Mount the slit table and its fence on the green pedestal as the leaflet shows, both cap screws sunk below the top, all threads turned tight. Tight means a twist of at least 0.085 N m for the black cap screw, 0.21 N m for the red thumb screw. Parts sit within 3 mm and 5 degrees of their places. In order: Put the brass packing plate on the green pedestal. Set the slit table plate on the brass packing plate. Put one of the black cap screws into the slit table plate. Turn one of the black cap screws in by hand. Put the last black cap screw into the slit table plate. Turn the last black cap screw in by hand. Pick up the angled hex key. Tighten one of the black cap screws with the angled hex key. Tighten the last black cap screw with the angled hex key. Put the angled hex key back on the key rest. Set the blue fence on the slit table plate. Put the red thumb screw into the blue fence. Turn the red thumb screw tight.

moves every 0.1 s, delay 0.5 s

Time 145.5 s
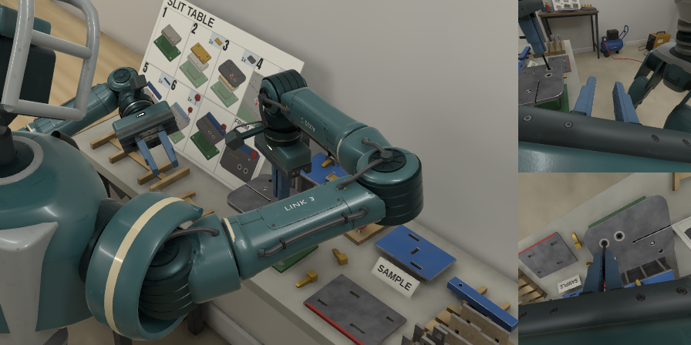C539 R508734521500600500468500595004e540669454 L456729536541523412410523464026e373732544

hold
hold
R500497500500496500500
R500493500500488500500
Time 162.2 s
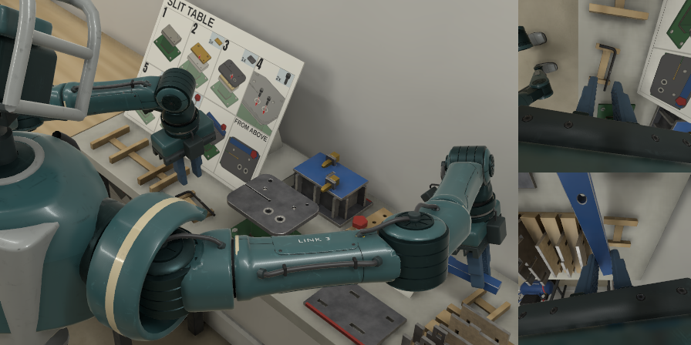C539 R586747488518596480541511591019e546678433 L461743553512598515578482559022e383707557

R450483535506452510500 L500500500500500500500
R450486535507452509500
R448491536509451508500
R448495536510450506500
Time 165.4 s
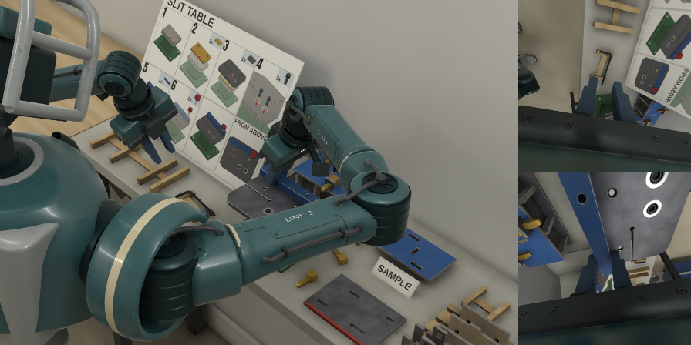C539 R505744546474593526428499430019e538685460 L454734553525595521573467560022e370706559

hold
hold
hold
R501497501
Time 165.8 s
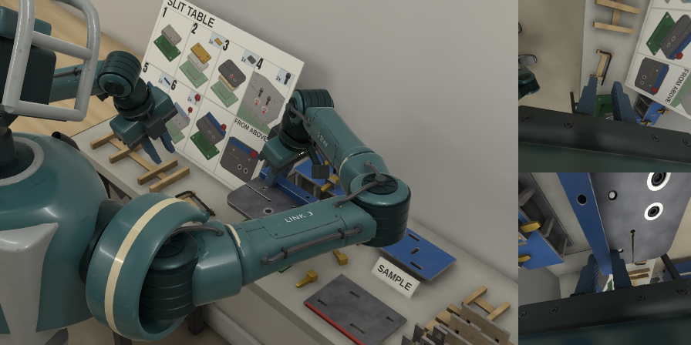C539 R505744546474593525428499430019e538685460 L454734553525595521573467560022e370706559

R501494501
hold
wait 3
R499502499
R499504499
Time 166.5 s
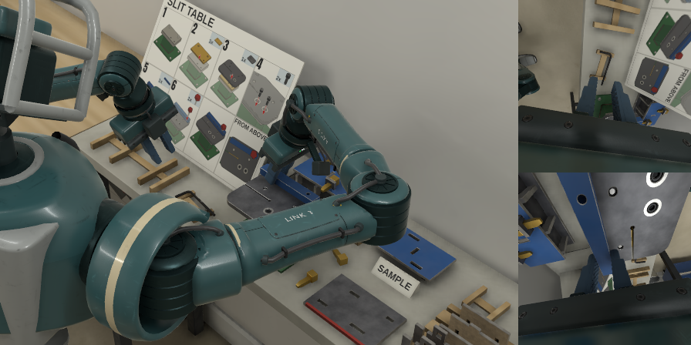C539 R506742546474593526428499431019e538684460 L454734553525595521573467560022e370706559

R499506499500501500500
R499506499
R499507499
R500507500
R500505500
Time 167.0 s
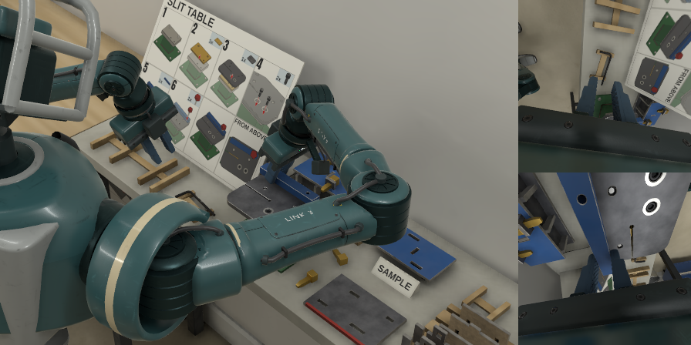C539 R505743546474593526428499431019e538685460 L454734553525595521573467560022e370706559

R500505500499500500500
hold
hold
R500500500500500500500
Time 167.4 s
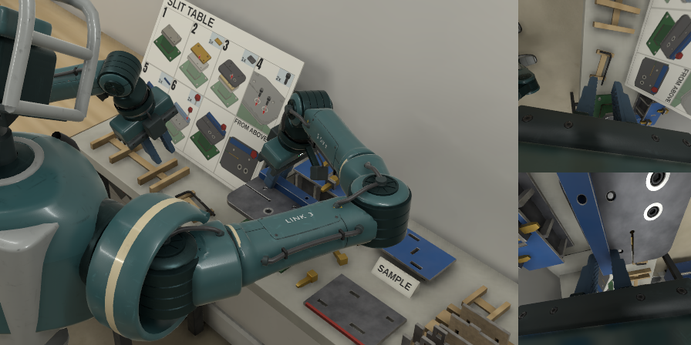C539 R505745546475593526427500431019e538685459 L454734553525595521573467560022e370706559

hold
hold
hold
hold
hold
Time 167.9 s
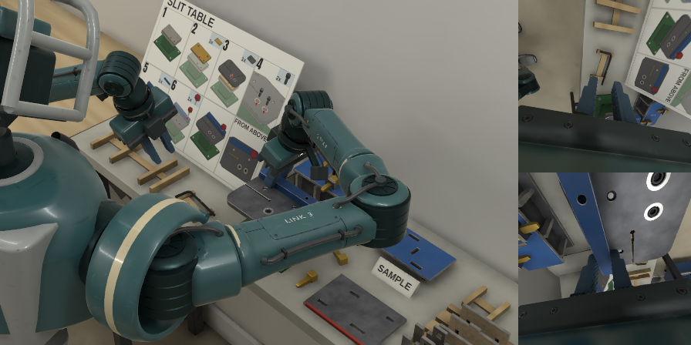C539 R505745546475593526427500431019e538686459 L454734553525595521573467560022e370706559

R500501500499500500524
hold
hold
R500500500
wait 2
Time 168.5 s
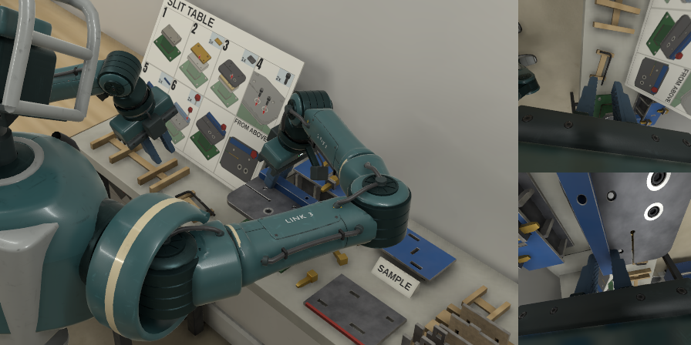C539 R505745546475593526427499431019e538686460 L454734553525595521573467560022e370706559

R500499500
R501496499
R502490497
R505483495
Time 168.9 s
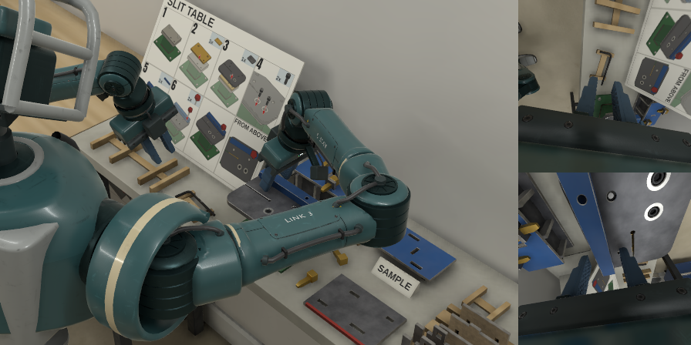C539 R505746546475593525427499431043e538686460 L454734553525595521573467560022e370706559

R507481494500502500500
R509487495497508501500
R511494496493518503500
R518497497489531504500
R524496495486542505500
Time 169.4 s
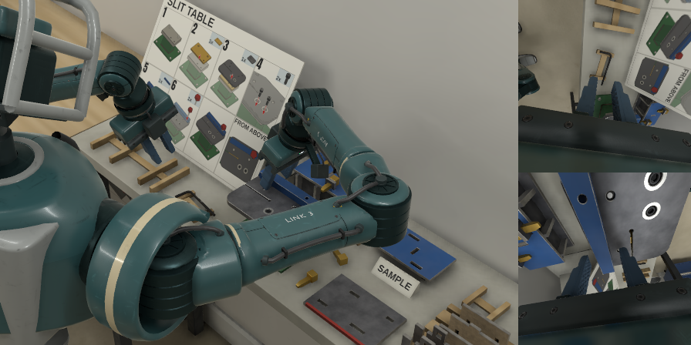C539 R506743545475593525427499431043e539684458 L454734553525595521573467560022e370706559

R528496493484549505500
R529497493484552505500
R530498493486553504500
R529500493487553502500e499491501
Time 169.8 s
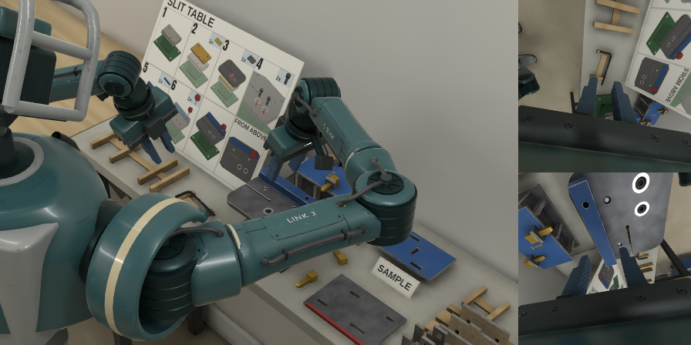C539 R510738543477594524416493446043e539681457 L454734553525595521573467560022e370706559

R530501493488553501500e498489504
R529502494489554500500
R530503493490554499500
R528506493491552498500
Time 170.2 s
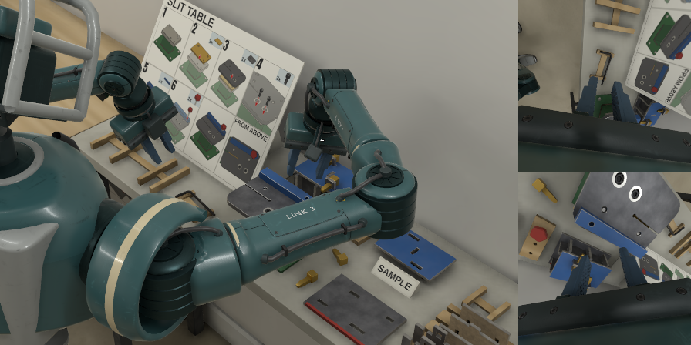C539 R522736540484597516403482517043e539678457 L454734553525595521573467560022e370706559

R526512494493547498500
R521520495494539497500
R514531497496525498500
R507537499498514499500
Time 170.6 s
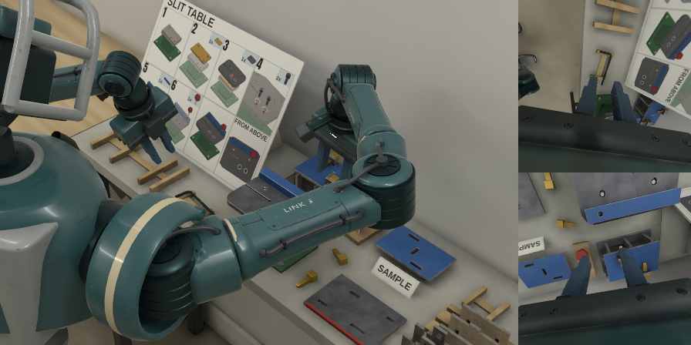C539 R535737537493599508445490583043e539675458 L454734553525595521573467560022e370706559

R503533500
R501522500
R500510500
hold
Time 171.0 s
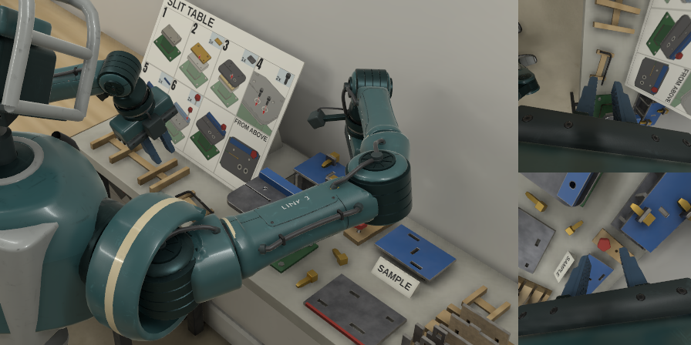C539 R545743535499600500504500600043e537677461 L454734553525595521573467560022e370706559

hold
R499505500501507500500
R499510500501514500500
R499517499501511500500
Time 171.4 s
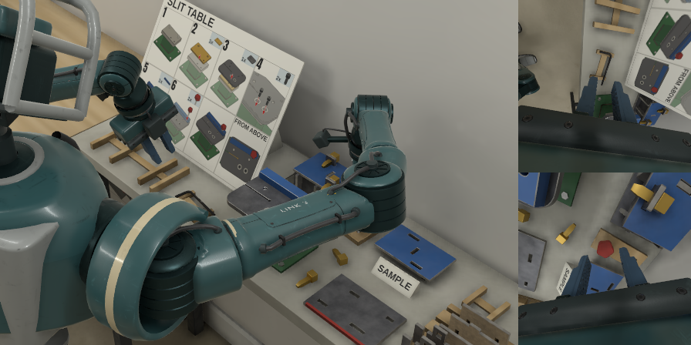C539 R546755534500600499512501599043e537682462 L454734553525595521573467560022e370706559

R500519500
R500514500
hold
hold
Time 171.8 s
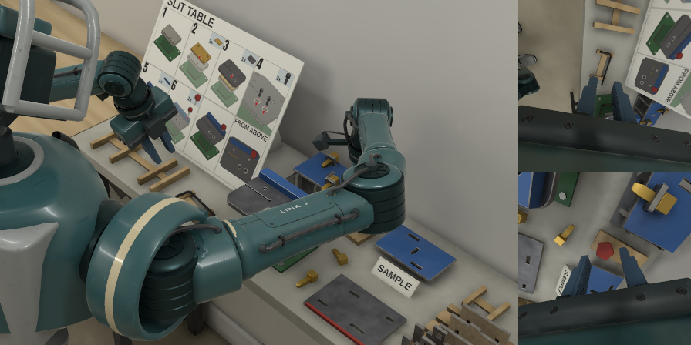C539 R546757534500600500518500598043e537683462 L454734553525595521573467560022e370706559

hold
R500500500500501500460
R500500500500501500460
R500500500500500500460
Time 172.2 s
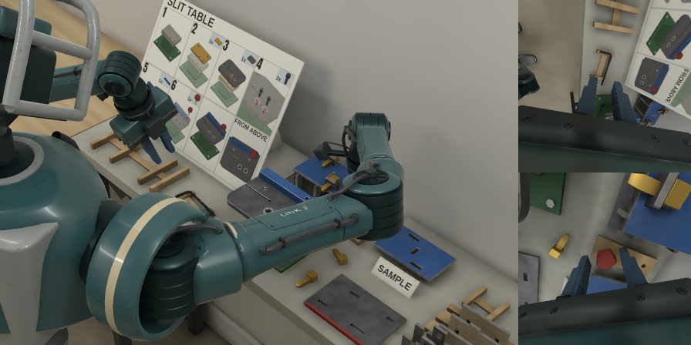C539 R545763534500600501524500597043e537686463 L454734553525595521573467560022e370706559

hold
hold
hold
R500498500
R500494500
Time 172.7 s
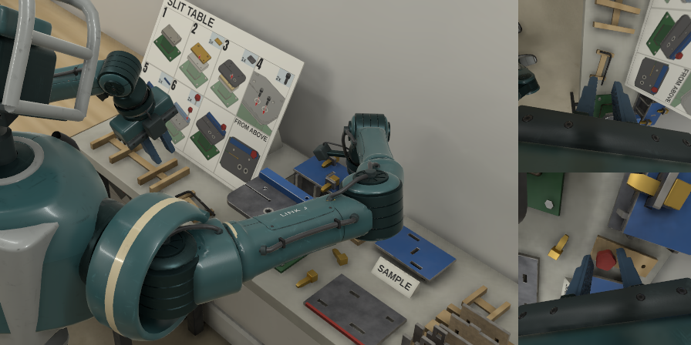C539 R545763534500600501525499597029e537686463 L454734553525595521573467560022e370706559

R500488500
R500483500
R499481500500496500500
R498482499500488500500
R496478499500476499500
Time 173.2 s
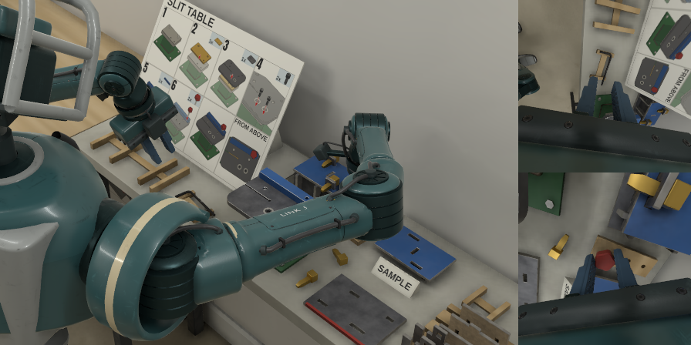C539 R545762534500600501525499597028e537685462 L454734553525595521573467560022e370706559

R493471498500463499500
R491464499500453499500e501480497
R490463498499448499500e500480498
R490465498499446499500
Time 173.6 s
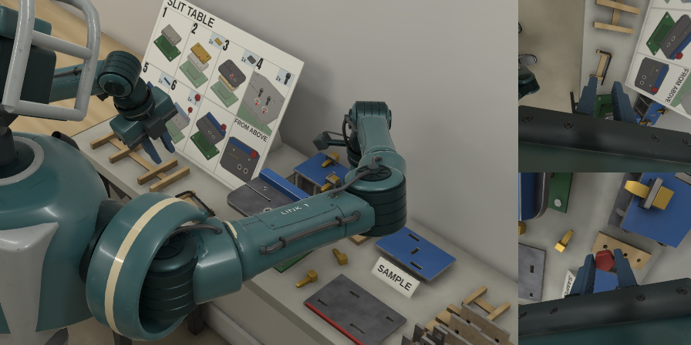C539 R545755534500600501517499598028e538682461 L454734553525595521573467560022e370706559

R491468498499446500500
R491470498500445500500
R490473499500446500500
R490476499500446499500
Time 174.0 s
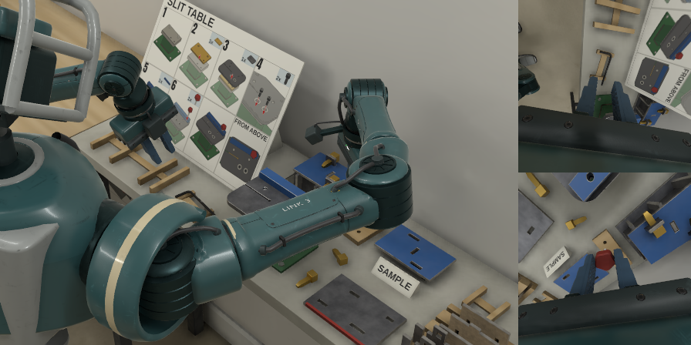C539 R542741534501600501456500590028e538675459 L454734553525595521573467560022e371706559

R490479499499446499500
R490483498499445499500
R490486499500445500500
R491489498500445500500e500495499
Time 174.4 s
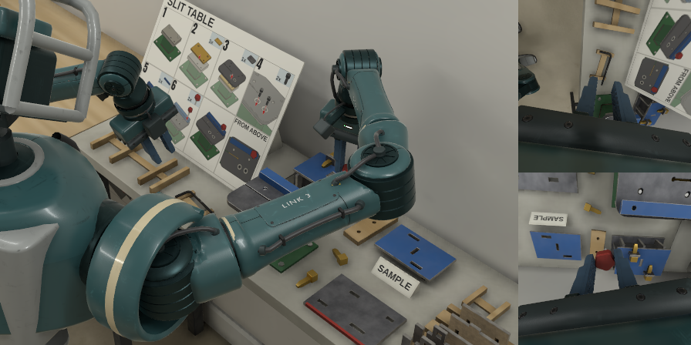C539 R538728533500600501405500531028e538670458 L454734553525595521573467560022e371706559

R491491498500446500500e500496500
R491494499499446500500e499498500
R490498499499446500500e499500501
R490501499500446499500
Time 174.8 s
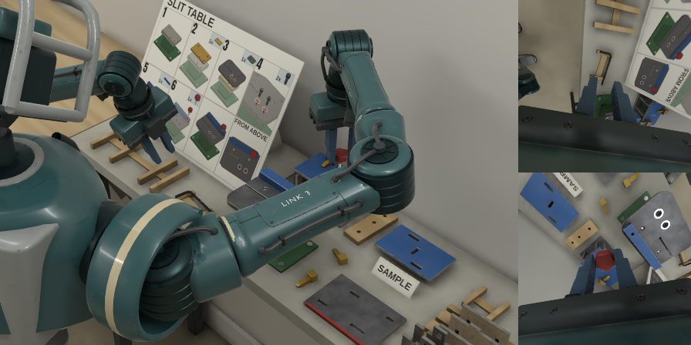C539 R534720533501600500411501454028e538668458 L454734553525595521573467560022e371706559

R491503499500445499500
R491507499500446500500
R491510499500445500500
R491513499500445500500
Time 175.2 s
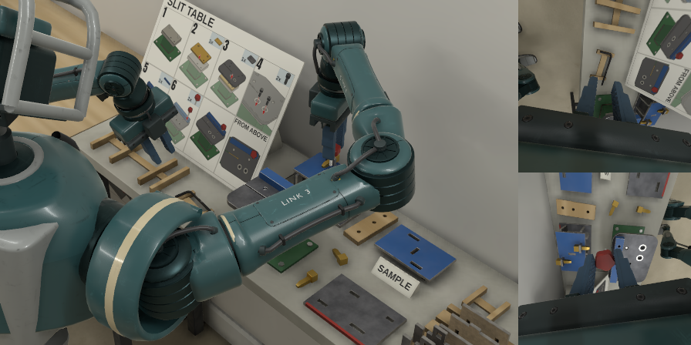C539 R530718532500600500470500405028e538667458 L454734553525595521573468560022e370706559

R491515499499446499500
R491518499499447499500e500507502
R491520499500449500500e501505499
R493518499500457500500e501507500
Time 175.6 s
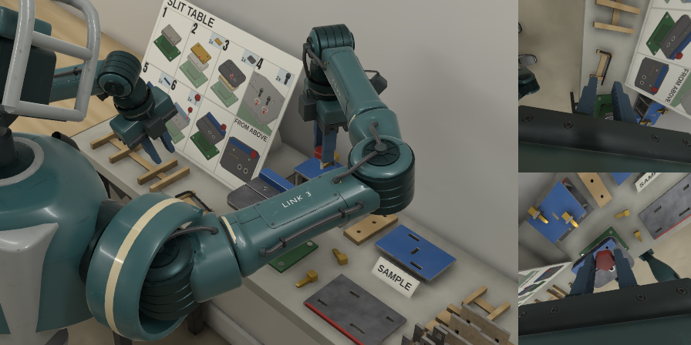C539 R526720532500600500547500412028e538670458 L454734553525595521573467560022e370706559

R495513499500469500500
R497508500500481500500
R499503500
hold
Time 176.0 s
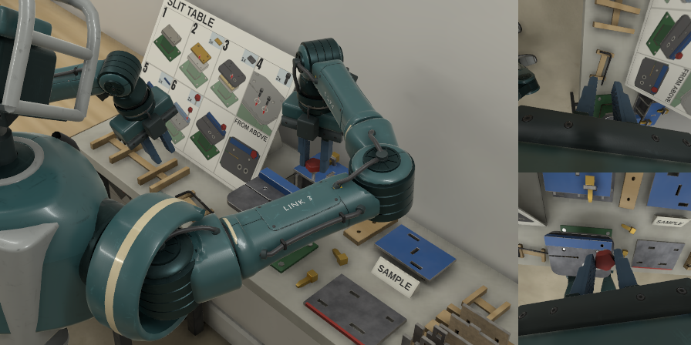C539 R522727531500600500595500470028e538673458 L454734553525595521573467560022e370706559

R500500500500500500500
hold
hold
R500501499
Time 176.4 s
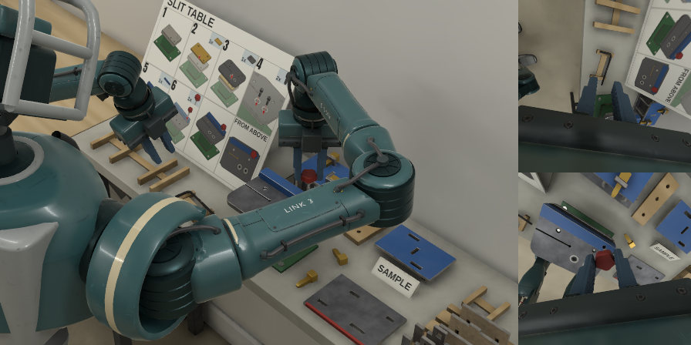C539 R520731531500600500600500501028e539675459 L454734553525595521573467560022e370706559

R499503499
R498505498
R499506499
R500506500
R500506500
R500506500
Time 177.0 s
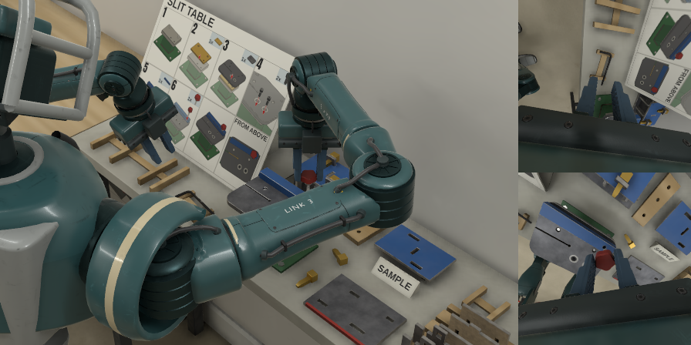C539 R520732531500600500600500501028e539675458 L454734553525595521573467560022e370706559

R500506500
R501506500
R501506500
R501506500
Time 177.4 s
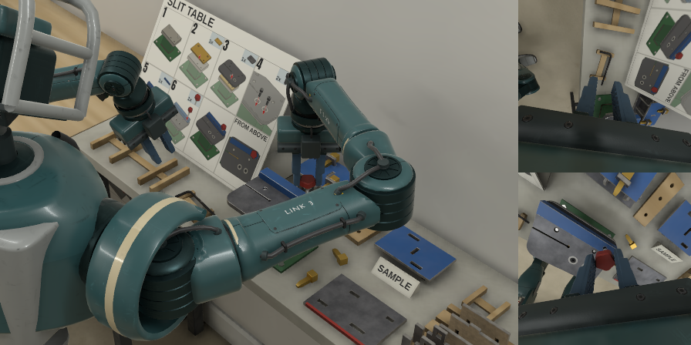C539 R520734531500600500600500501028e539677458 L454734553525595521573467560022e370706559

R500505500
R500505500
R500505500
R500504500
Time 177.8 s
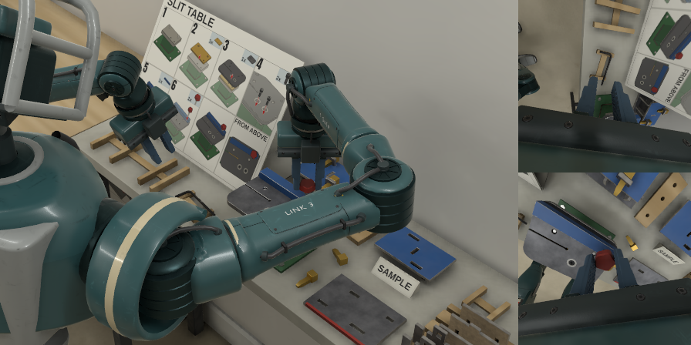C539 R520737531500600500600500501028e539678458 L454734553525595521573467560022e370706559

hold
hold
R500500500500500500500
hold
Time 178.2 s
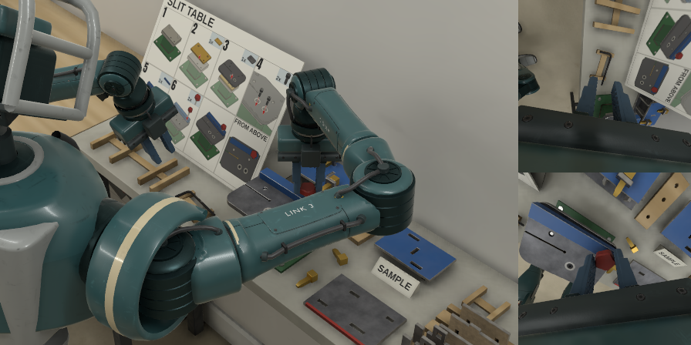C539 R520739531500600500600500501028e539679458 L454734553525595521573467560022e370706559

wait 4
R500500500500501500500
R500500500500507500500
R500500500500517500500
R500500500500534500500
R500500499500549500500
R500500499500557501500
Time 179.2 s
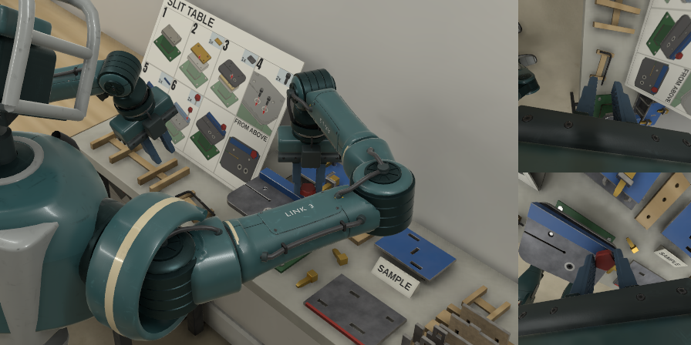C539 R520739531500600500600500501028e539679458 L454734553525595521573467560022e370706559

R500500499500559501500
R499500499500559501500
R499500500500559501500e500497499
R499500500501560501500
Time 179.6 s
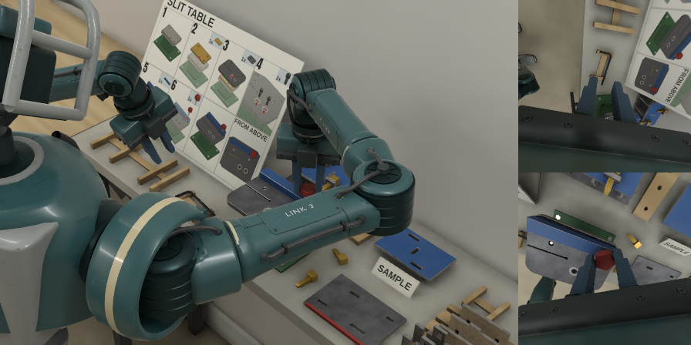C539 R520739531501600500590499456028e539679458 L454734553525595521573467560022e370706559

R499501500501559501500
R499501500501559501500
R499501500501560501500
R498501500501560501500
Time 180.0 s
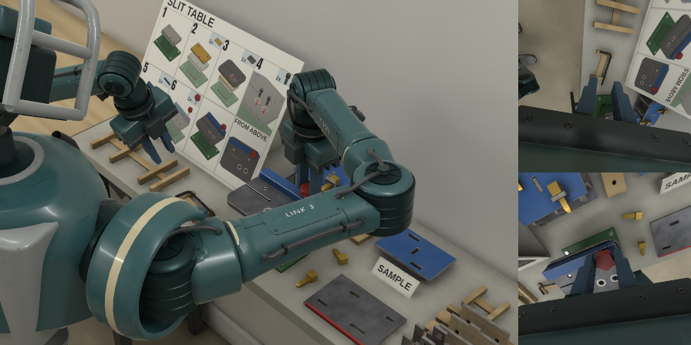C539 R521739530501600500536499407028e539679458 L454734553525595521573467560022e370706559

R498501501501559500500
R499501501501559500500
R499501501502559500500e501498498
R499501501501559500500
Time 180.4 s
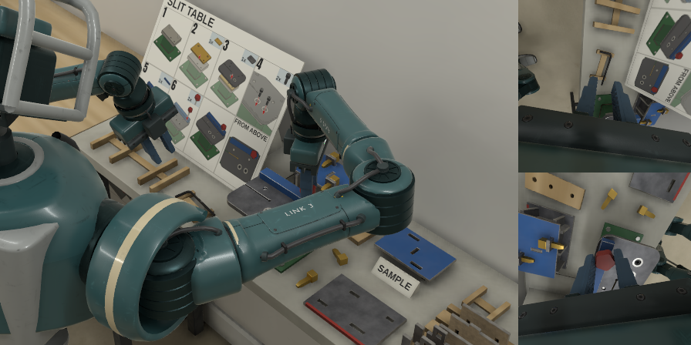C539 R521739530501600499453499412028e539678458 L454734553525595521573467560022e370706559

R499501501501559500500
R499501502501559500500
R499501502501560500500
R500501502501559500500e500496499
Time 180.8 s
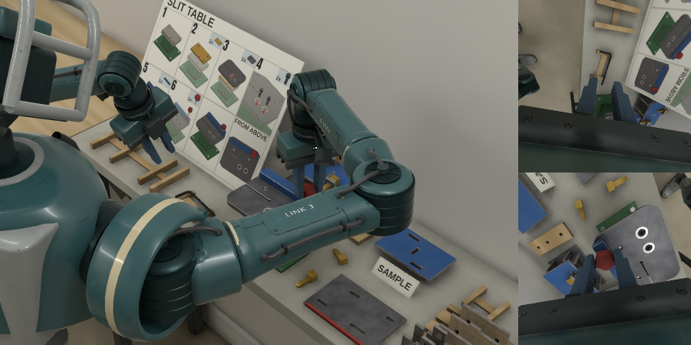C539 R520739530500600499402500478028e539678458 L454734553525595521573467560022e370706559

R500501502501559500500
R500501501501559500500
R500501501501559500500
R500501501501559500500
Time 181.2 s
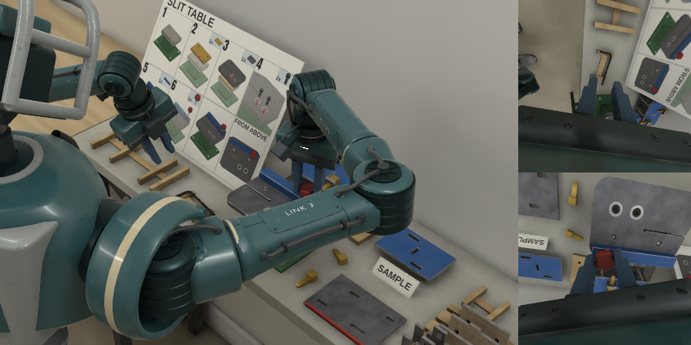C539 R520739530500600499420501560028e539678458 L454734553525595521573467560022e370705559

R500501501501559500500
R501501501501560500500
R501501501501555500500
R500501500501536500500
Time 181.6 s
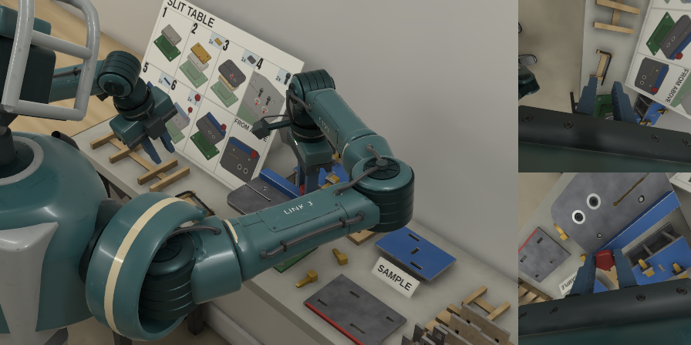C539 R520739530500600499493501600028e539677459 L454734553525595521573467560022e370706559

R500501500
hold
hold
R500501500500495500511
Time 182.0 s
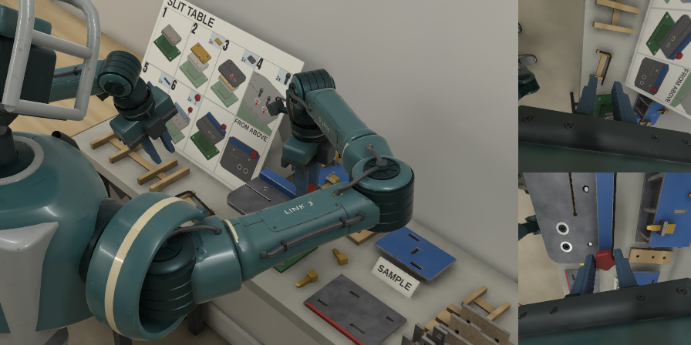C539 R520739531500600499571500571028e539677459 L454734553525595521573467560022e370706559

R500501500500487499500
R500501500500469499500
R500500500500452500500e500499500
R500499499500443500500
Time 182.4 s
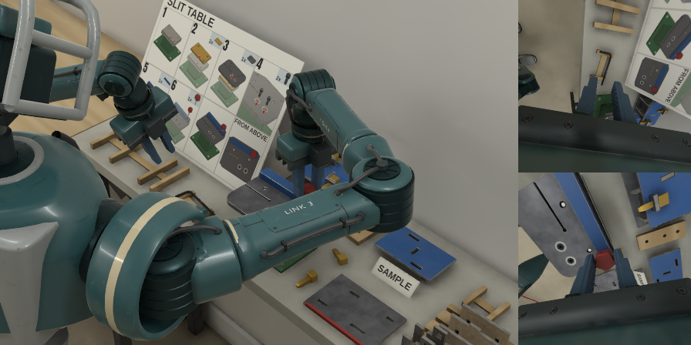C539 R520739531500600500584500554028e539677459 L454734553525595521573467560022e370706559

R500499499501442500500
R500500500500441500500
R500500500500441499500
R500500500500441499500e500497499
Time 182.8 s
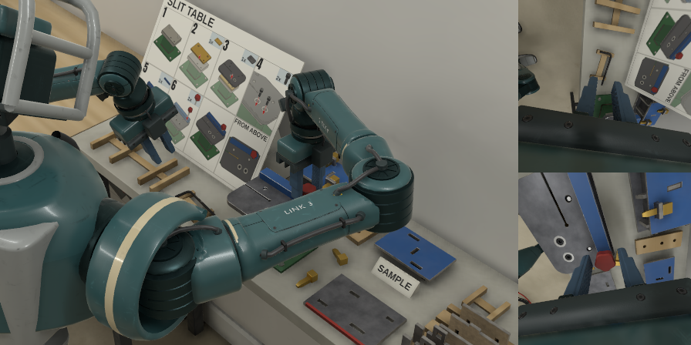C539 R520740531500600499563500577039e539678459 L454734553525595521573467560022e370706559

R500500499500441500500
R501500500500441500500
R501500500500442500500
R501500500500442499500
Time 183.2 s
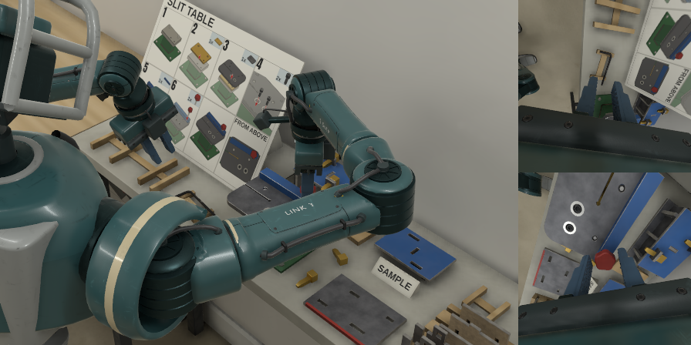C539 R520739530500600500484500599039e539678458 L454734553525595521573467560022e370705559

R500500500500442499500
R500500500500441500500
R500500500499441500500e500497499
R501500500500441500500
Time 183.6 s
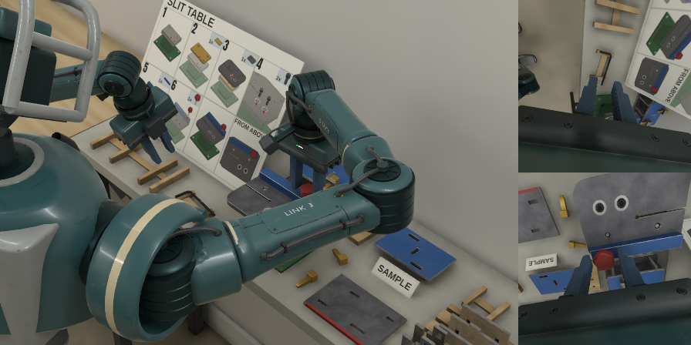C539 R520739530500600500415500552039e539678458 L454734553525595521573467560022e371706559

R500500501500441499500
R500500500500442499500
R500500501500441500500
R500500500500441500500
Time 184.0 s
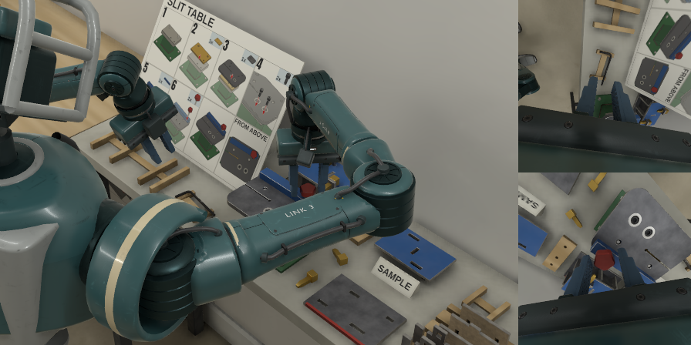C539 R520739530500600500405500470039e539678458 L454734553525595521573467560022e371706559

R500500500500441500500
R500500500499442499500e499497502
R500500501499441499500
R499500501500441500500
